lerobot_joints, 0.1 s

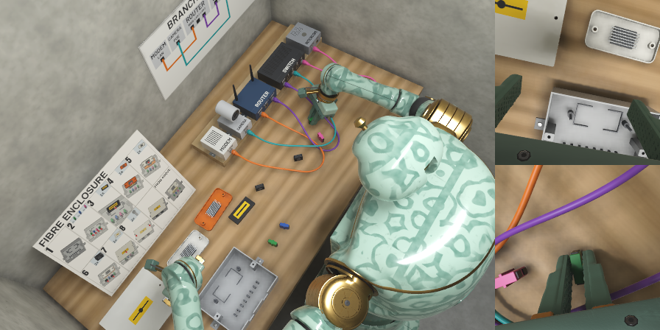R joints 15 38 -9 108 89 -112 1, 439 -300 21, 20 28 -94, 83 -56 1, 13. L joints 117 82 -119 123 -127 83 -161, 416 385 158, 27 0 -96, 0 -100 0, 110. Torso joints 361. Base. Camera 39 397 1303, 34 -30 -89, -81 -58 -11
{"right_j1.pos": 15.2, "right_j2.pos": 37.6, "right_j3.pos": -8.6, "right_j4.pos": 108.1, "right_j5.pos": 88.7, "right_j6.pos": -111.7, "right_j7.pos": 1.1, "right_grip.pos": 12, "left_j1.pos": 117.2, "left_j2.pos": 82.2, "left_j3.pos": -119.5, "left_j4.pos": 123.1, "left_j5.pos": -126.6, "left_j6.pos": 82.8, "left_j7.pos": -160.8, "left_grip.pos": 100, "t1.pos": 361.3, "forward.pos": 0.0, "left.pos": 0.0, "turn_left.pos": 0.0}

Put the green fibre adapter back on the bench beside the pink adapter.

{"right_j1.pos": 15.6, "right_j2.pos": 37.6, "right_j3.pos": -9.0, "right_j4.pos": 107.4, "right_j5.pos": 89.0, "right_j6.pos": -112.0, "right_j7.pos": 1.2, "right_grip.pos": 25, "left_j1.pos": 117.1, "left_j2.pos": 82.1, "left_j3.pos": -119.5, "left_j4.pos": 123.1, "left_j5.pos": -126.6, "left_j6.pos": 82.8, "left_j7.pos": -160.8, "left_grip.pos": 100, "t1.pos": 361.3, "forward.pos": 0.1, "left.pos": 0.0, "turn_left.pos": 0.0}
